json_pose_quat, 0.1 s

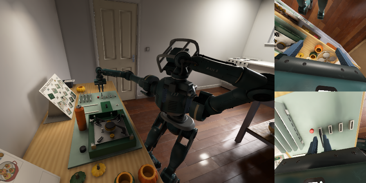R 277 -662 96, 0 1 -100, -93 38 0, 18. L 309 171 327, 0 0 -100, 0 100 0, 110. Base. Camera 777 419 618, -62 -67 -42, -74 67 2
{"right": {"position": [0.277, -0.662, 0.096], "rotation": [0.002, -0.557, 0.831, 0.004], "gripper": 0.018}, "left": {"position": [0.309, 0.171, 0.327], "rotation": [0.000, 0.000, 1.000, 0.000], "gripper": 0.110}, "base": [0.000, 0.000, 0.000]}

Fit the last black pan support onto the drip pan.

{"right": {"position": [0.277, -0.662, 0.092], "rotation": [0.001, -0.556, 0.831, 0.003]}}
